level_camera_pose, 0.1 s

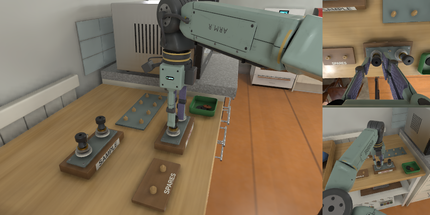R 36 280 470, 0 100 0, 36 0 93, 32. Camera 369, 0 48 88, 100 -1 0
R509570367500600500536500593032

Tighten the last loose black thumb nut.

R509570367500600500487500599032
